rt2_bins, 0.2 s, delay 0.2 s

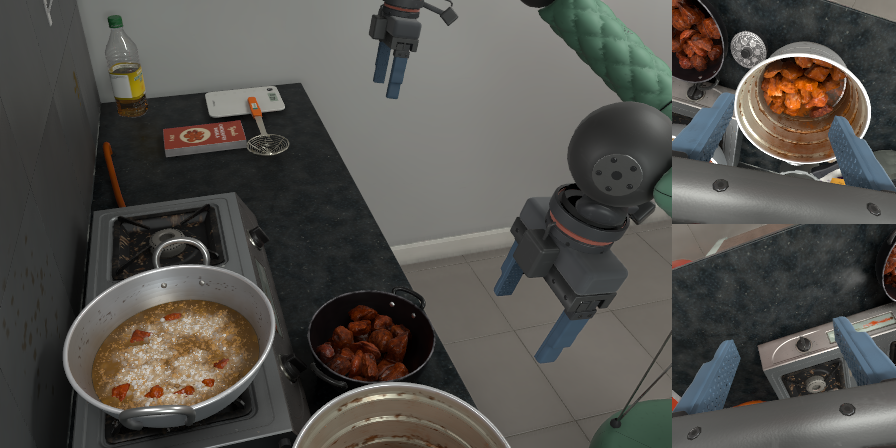R 769 -375 254, 19 8 -98, 8 99 10, 81. L 818 212 241, 17 -12 -98, -1 99 -12, 81. Camera 1139 615 704, -22 -78 -59, -96 27 0

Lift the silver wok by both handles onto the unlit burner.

0 161 148 121 136 111 120 93 162 125 122 116 112 130 95
